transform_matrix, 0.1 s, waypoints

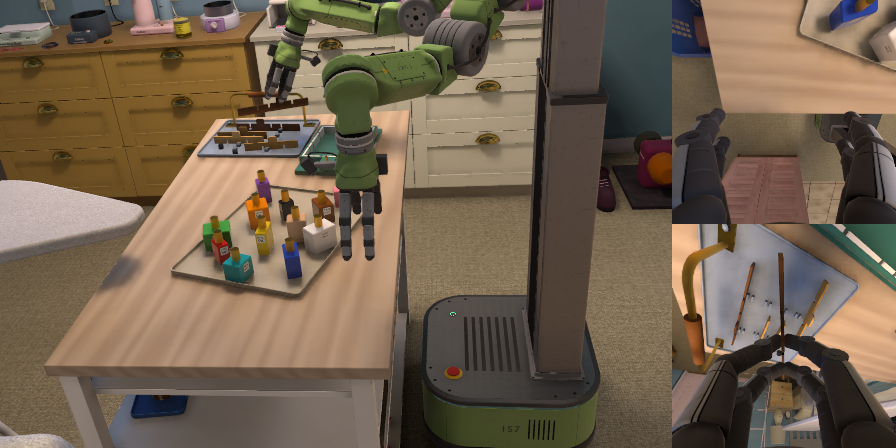R 613 -236 135, 40 15 -91, -36 93 -1, 0, tips 18 -7 146, 18 6 146, -18 5 146, -18 -5 146. L 288 536 167, 0 0 -100, 0 -100 0, 126, tips 18 74 147, 18 -74 147, -18 -74 147, -18 74 147. Base. Camera 136 1559 768, 17 -85 -49, -99 -14 -9
right matrix: -0.843 -0.363 0.396 0.613 -0.331 0.932 0.149 -0.236 -0.423 -0.005 -0.906 0.135; gripper: 0.000; thumb: 0.018 -0.007 0.146; index: 0.018 0.006 0.146; middle: -0.018 0.005 0.146; ring: -0.018 -0.005 0.146
left matrix: 1.000 0.000 -0.003 0.288 0.000 -1.000 -0.001 0.536 -0.003 0.001 -1.000 0.167; gripper: 0.126; thumb: 0.018 0.074 0.147; index: 0.018 -0.074 0.147; middle: -0.018 -0.074 0.147; ring: -0.018 0.074 0.147
base: 0.000 0.000 0.000

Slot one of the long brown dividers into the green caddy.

right matrix: -0.769 -0.527 0.363 0.593 -0.477 0.850 0.223 -0.220 -0.426 -0.002 -0.905 0.152; thumb: 0.018 0.016 0.131; index: 0.018 -0.030 0.121; middle: -0.018 -0.030 0.121; ring: -0.018 0.030 0.121
left matrix: 1.000 0.000 -0.001 0.288 0.000 -1.000 -0.001 0.537 -0.001 0.001 -1.000 0.167
base: 0.001 0.000 0.001
